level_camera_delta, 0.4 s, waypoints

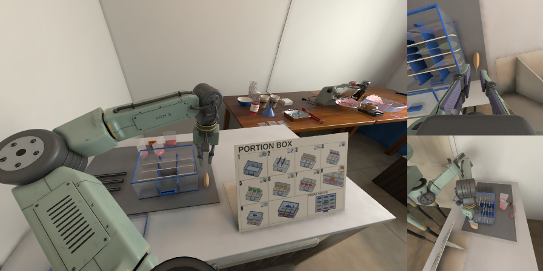R 8 388 367, 0 100 0, 100 0 -5, 20. Base. Camera 542, 0 60 80, 100 0 0

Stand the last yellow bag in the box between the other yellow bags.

R505554498500500500500 B500500500
